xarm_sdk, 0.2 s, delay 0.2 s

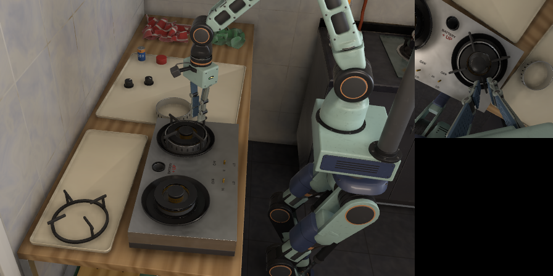R 467 6 968, 1 0 -100, 76 -65 0, 20. Base. Camera 312 1141 1785, 8 -78 -62, -99 -14 5
arm.set_servo_cartesian([466.6, 6.1, 968.1, 179.9, -0.4, 49.5])
arm.set_gripper_position(123)
base.move(0.0, 0.0, 0.0)

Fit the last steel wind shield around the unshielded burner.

arm.set_servo_cartesian([491.4, -35.6, 971.1, 179.8, -0.4, 46.7])
arm.set_gripper_position(328)
base.move(0.1, 0.0, 0.0)
